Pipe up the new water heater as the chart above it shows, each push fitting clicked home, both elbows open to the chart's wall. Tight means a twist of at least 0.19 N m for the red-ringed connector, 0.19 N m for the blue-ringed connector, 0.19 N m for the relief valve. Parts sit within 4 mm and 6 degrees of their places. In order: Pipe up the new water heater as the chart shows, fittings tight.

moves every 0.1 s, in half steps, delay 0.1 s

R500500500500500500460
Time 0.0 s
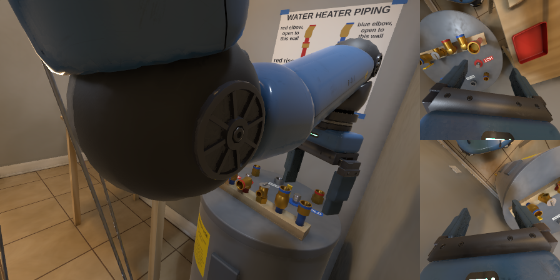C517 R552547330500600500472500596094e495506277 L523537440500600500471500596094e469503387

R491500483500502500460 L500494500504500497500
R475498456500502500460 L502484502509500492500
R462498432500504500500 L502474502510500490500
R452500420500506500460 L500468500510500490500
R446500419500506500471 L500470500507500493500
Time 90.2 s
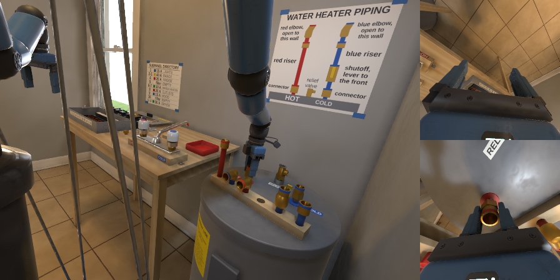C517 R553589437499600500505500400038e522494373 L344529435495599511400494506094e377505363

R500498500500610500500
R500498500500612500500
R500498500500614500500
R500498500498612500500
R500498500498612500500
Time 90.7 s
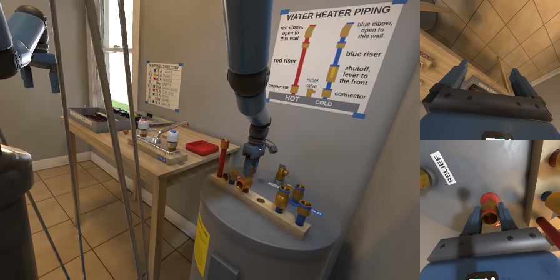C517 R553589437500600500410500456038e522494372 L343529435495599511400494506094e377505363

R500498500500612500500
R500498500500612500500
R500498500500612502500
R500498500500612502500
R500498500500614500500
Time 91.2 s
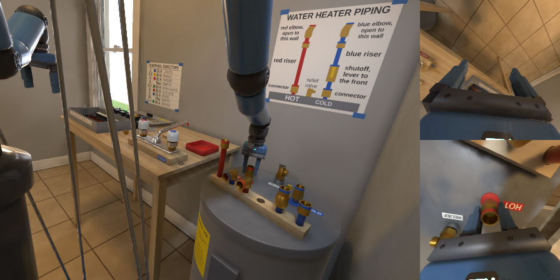C517 R553589437500600500412500547038e522494373 L343529435495599511400494506094e377505363

R500498500500614502500
R500498500500612502500
R502498500500612500500
R502498500500612500500
R502498500500612500500
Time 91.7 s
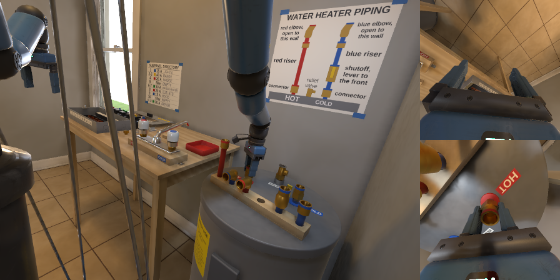C517 R553589437500600500499500600038e522494373 L343529435495599511400494506094e377505363

R500498500500614500500
R500498500500614500500
R500498500500612500500
R502498500500604500512
R502498500500564500500
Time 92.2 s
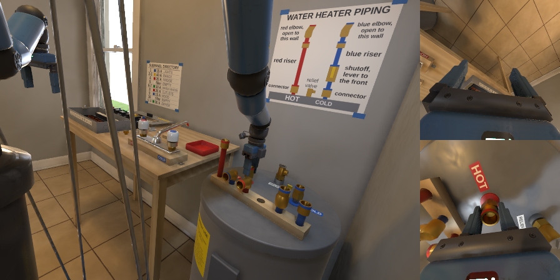C517 R553589437500600500586500550038e522494373 L344529435495599511400494506094e377505363

R502498500500524500500
hold
hold
hold
hold
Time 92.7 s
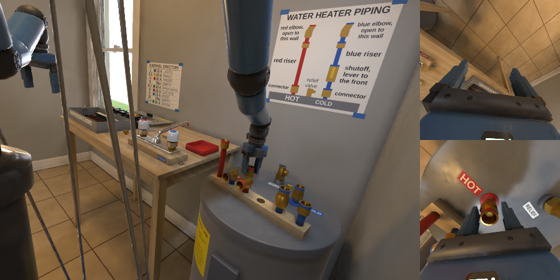C517 R554589437500600501595500532050e522494373 L344529435495599511400494506094e377505363

hold
R498500498500450500500
R498500500500400500500
R500500500500384500500
R500498500500384500500
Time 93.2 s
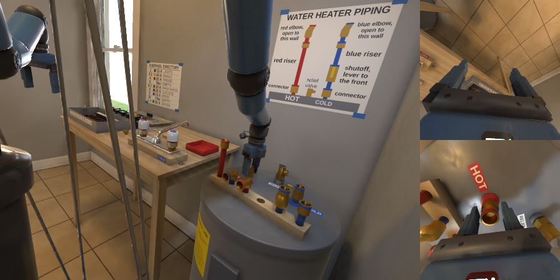C517 R553589437500600500561500579050e522494373 L343529435495599511400494506094e377505363

R500498500500382500500
R500500500500382500500
R500500500500382500500
R500498500502382500500
R500498500502382500500
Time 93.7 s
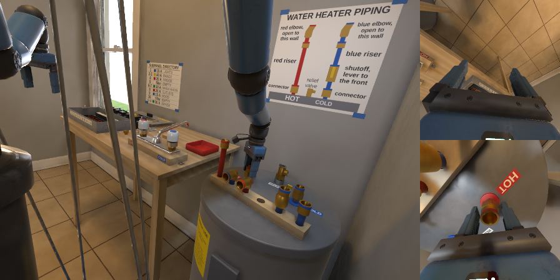C517 R553589437500600500456500590050e522494373 L343529435495599511400494506094e377505363

R502500498500382500500
R500500498500382500500
R500500500500384500500
R500500500500382500500
R500498500500382500500
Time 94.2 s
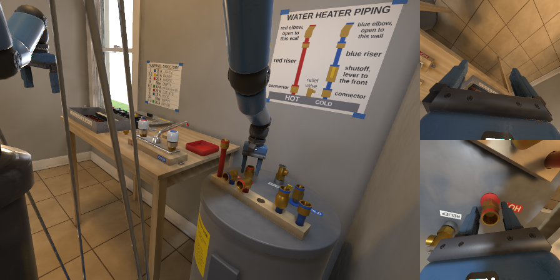C517 R553589437499600500400499500050e522494373 L344529435495599511400494506094e377505363

R500498500502382500500
R500500500502382500500
R500500500500384500500
R500498500500384500500
R500498500502382500500
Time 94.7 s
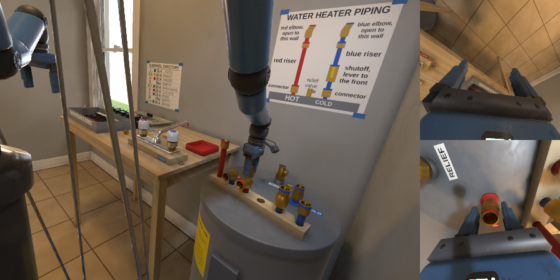C517 R553589437499600500466500406050e522494373 L344529435495599511400494506094e377505363

R500500498502390500477
R500500500500432500500
R500500500500476500500
hold
hold
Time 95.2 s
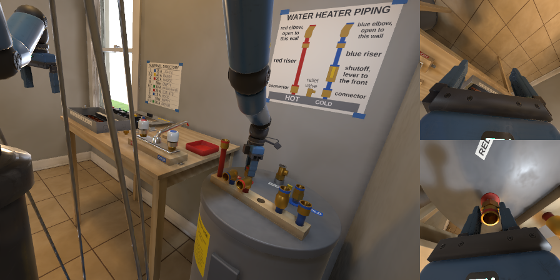C517 R553589437499600500507500400038e522494373 L344529435495599511400494506094e377505363

hold
R500500500500508500500
R500500500500550500500
R500500500500594500500
R500500500500614500500
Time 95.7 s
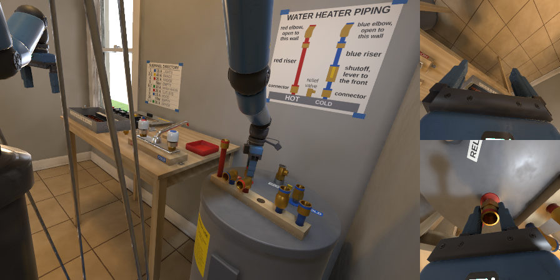C517 R553589437499600500471500404038e522494373 L344529435495599511400494506094e377505363

R500500500500616500500
R500500500498618500500
R500500500498618500500
R500500500498618500500
R500500500498618500500
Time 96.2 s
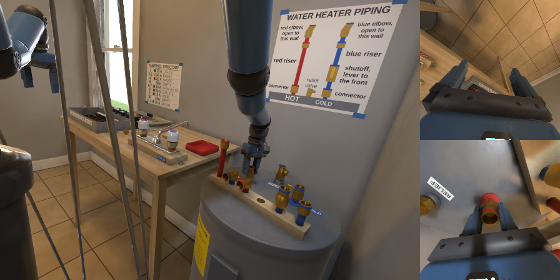C517 R553589437500600500401500483038e522494373 L343529435495599511400494506094e377505363

R500500500498618500500
R500500500500618500500
R500500500500618500500
R500500500500618500500
R500500500500618500500
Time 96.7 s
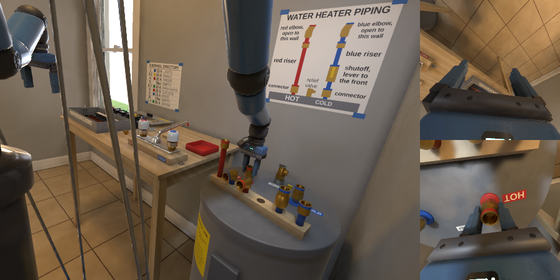C517 R553589437500600500442500581038e522494373 L343529435495599511400494506094e377505363

R500500500500618502500
R502500500500618502500
R502500500500616500500
R500500500500618500500
R500500500500618500500
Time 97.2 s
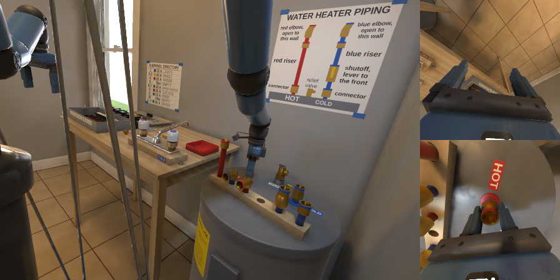C517 R553589437500600500547500588038e522494373 L343529435495599511400494506094e377505363

R500500500500618500500
R500500500500612500500
R500500500500590500500
R500500500500566502500
R500498500500548502500
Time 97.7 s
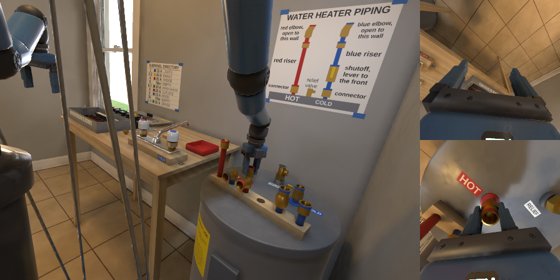C517 R553589437500600500598500518038e522494373 L343529435495599511400494506094e377505363

R500498500500536500500
R500498500498522500500
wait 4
R502498500
R502498498
hold
hold
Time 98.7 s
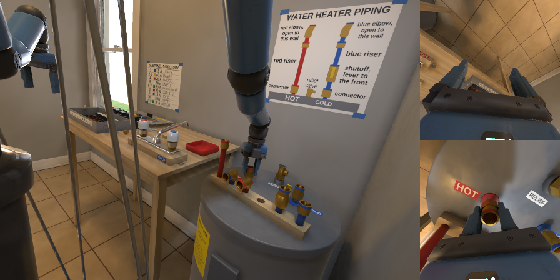C517 R553589437500600500600500503038e522494373 L343529435495599511400494506094e377505363

R502496500500502502514
R500496500500500502500
hold
hold
hold
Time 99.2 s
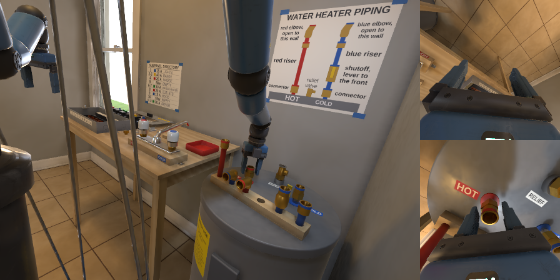C517 R553589437499600500600501503052e522494373 L344529435495599511400494506094e377505363

hold
hold
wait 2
R500472500500500500496
R498444498500492500500
R487436494500464498500
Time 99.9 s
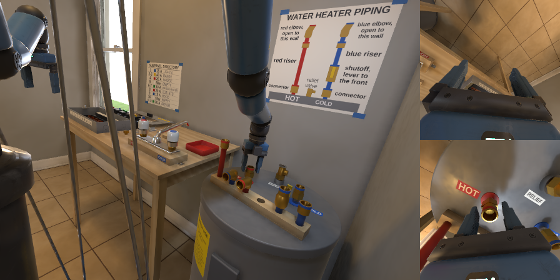C517 R553583437499600500600501506052e520496370 L344529435495599511400494506094e377505363

R476440490500432498500
R467442488500412500500
R461442487498400500500
R459446488498396500500
R459450488498396500500
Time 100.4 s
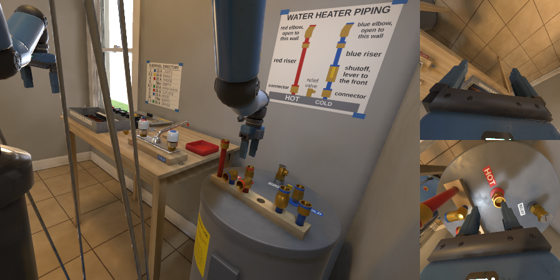C517 R545567434500600500565500576048e513502361 L343529435495599511400494506094e377505363

R459452488500396500500
R459452488500396500500
R457452488498398500500
R455454486498398500500
R452454485498398500500
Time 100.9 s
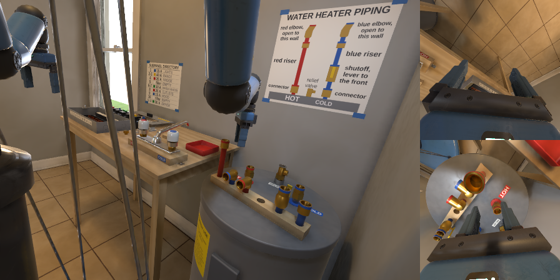C517 R532552430501600500464500593048e508505355 L343529435495599511400494506094e377505363

R450456483498402500500
R450464485500420502500
R455480486500444502500
R470498492498470500500
R487512496
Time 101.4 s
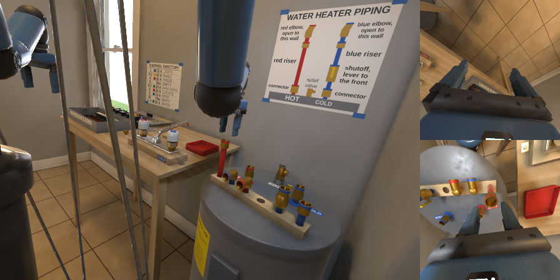C517 R521546427501600500421500561048e504507351 L343529435495599511400494506094e377505363

R496512499
hold
R500500500
hold
hold
R502520498
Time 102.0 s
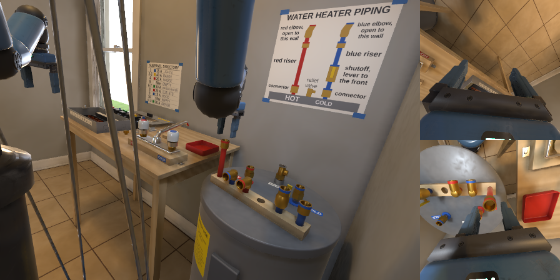C517 R521548427500600500421501561048e504507351 L343529435495599511400494506094e377505363

R502540500502500502500
R502548500
R502548500
R500546500
R500540500
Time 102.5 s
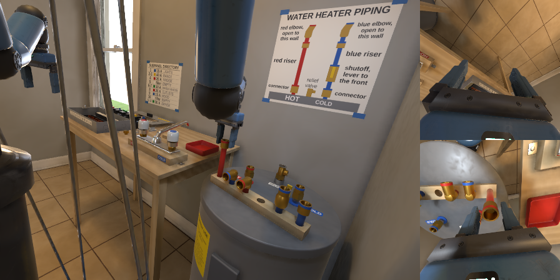C517 R521560427500600500421499561048e504508349 L344529435495599511400494506094e377505363

R500524500
hold
hold
R500498498500500500472
hold
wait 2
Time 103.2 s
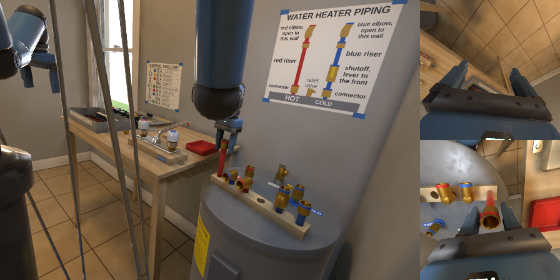C517 R521563427500600501421499561048e504508348 L344529435495599511400494506094e377505363

hold
hold
hold
hold
R500470500
R502442502
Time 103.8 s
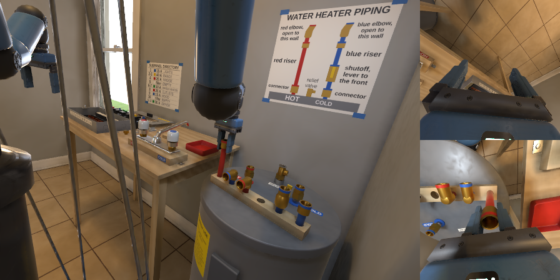C517 R521561427500600501421499561032e504508348 L344529435495599511400494506094e377505363

R515430505
R534432510
R558444517
R578458524
R589472528
